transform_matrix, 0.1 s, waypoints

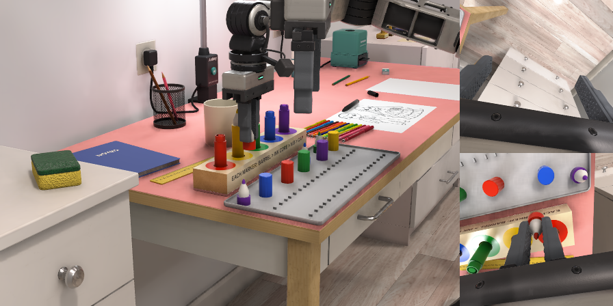R 512 -50 858, 0 0 -100, 33 94 0, 16. L 376 321 1022, 0 0 -100, 0 100 0, 110. Base. Camera 306 1178 1212, 18 -94 -30, -98 -19 -1
right matrix: -0.943 0.334 -0.002 0.512 0.334 0.943 0.001 -0.050 0.002 0.000 -1.000 0.858; gripper: 0.016
left matrix: -1.000 -0.001 0.001 0.376 -0.001 1.000 0.001 0.321 -0.001 0.001 -1.000 1.022; gripper: 0.110
base: 0.000 0.000 0.000

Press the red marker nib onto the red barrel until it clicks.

right matrix: -0.943 0.331 0.008 0.561 0.331 0.944 0.000 -0.049 -0.008 0.003 -1.000 0.900; gripper: 0.009
left matrix: -1.000 -0.001 0.000 0.375 -0.001 1.000 0.000 0.322 0.000 0.000 -1.000 1.022
base: 0.000 0.000 0.001
